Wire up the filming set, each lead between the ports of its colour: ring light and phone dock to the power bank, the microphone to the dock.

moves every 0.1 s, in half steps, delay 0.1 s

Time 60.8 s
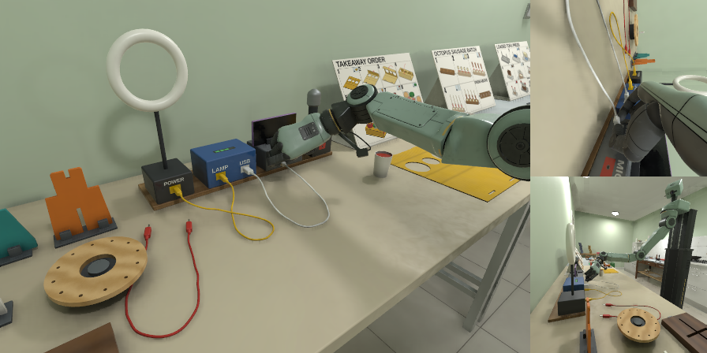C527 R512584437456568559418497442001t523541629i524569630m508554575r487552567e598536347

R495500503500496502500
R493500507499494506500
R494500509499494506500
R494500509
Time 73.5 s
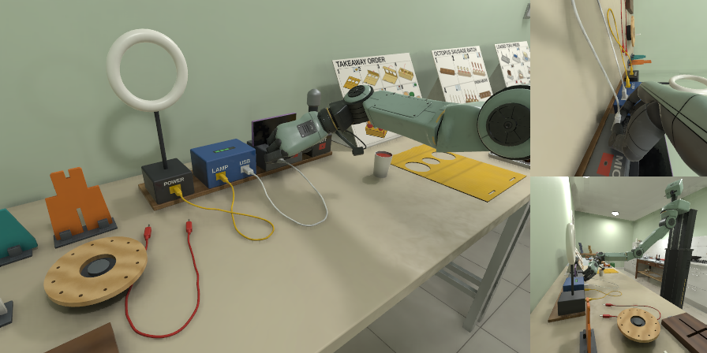C527 R510583440451567556421494439000t524542629i524568631m508554575r487552567e596531352

R500500502t499515492i504483488
R497500504
R497500506
hold
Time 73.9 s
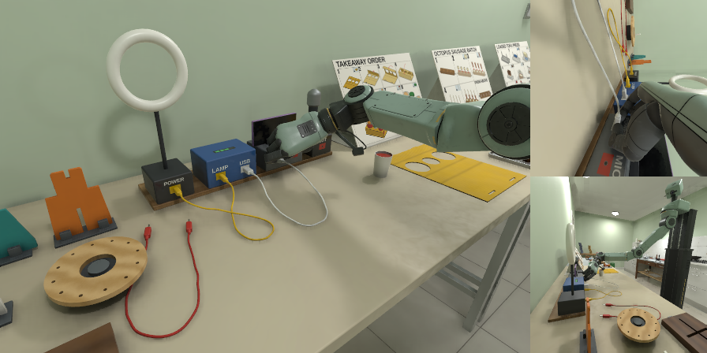C527 R510583440451567556421493439000t524542629i524568631m508554575r487552567e596531352

R499500506
R503500507
R503502505
R503502505
R506504503
R506506503
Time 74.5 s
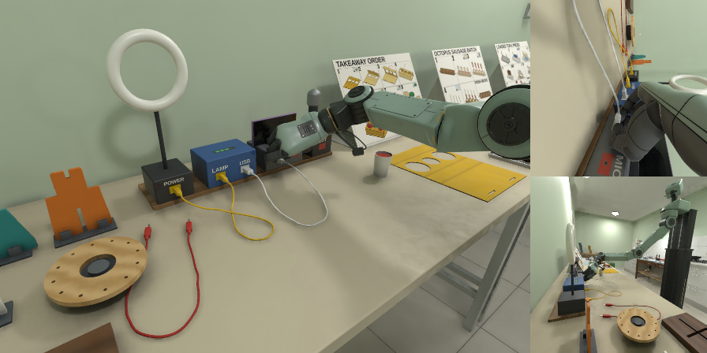C527 R510583440451566557421493439000t524542629i524569631m508554575r487552567e596531352

hold
R504506501
R502504500
R499504504
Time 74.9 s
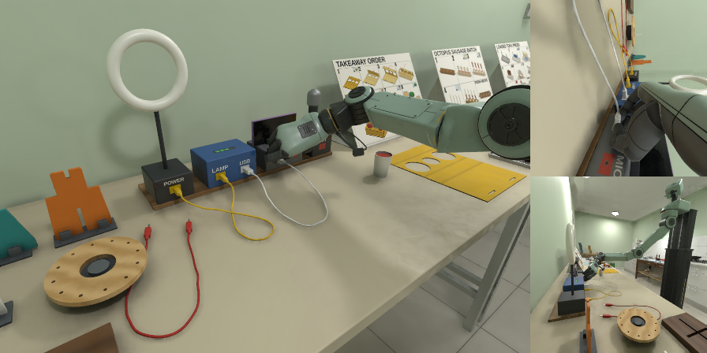C527 R510584440451566557421493439000t523542628i524569631m508554575r487552567e596531352

hold
R499502506
R497502506
R497504504
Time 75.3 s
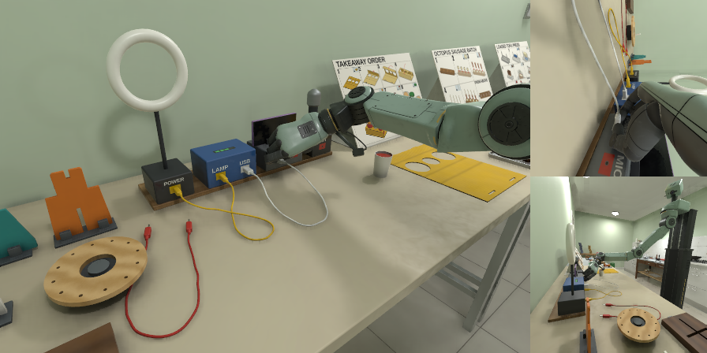C527 R510584440451566557421493439000t523542628i524569631m508554575r487552567e596531353

R498506502t499514493
R498508500
R496506497
R496506497
